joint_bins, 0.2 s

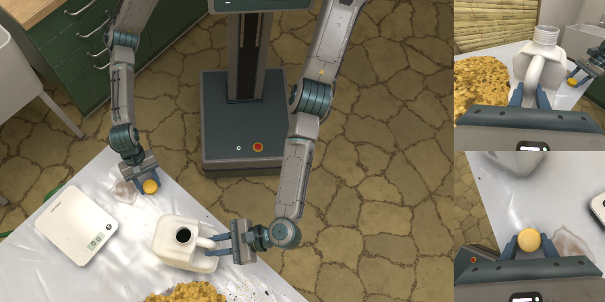R joints -5 28 101 38 -67 -22, 514 -362 15, 45 21 -87, 42 -91 0, 46. L joints 51 -18 32 55 -72 -88, 740 -171 172, 4 -91 -42, -100 -4 0, 24. Torso joints 798. Camera 910 -131 1267, -37 2 -93, 5 100 0

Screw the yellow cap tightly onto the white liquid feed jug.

128 128 128 128 128 128 84 128 128 128 128 128 128 0 128
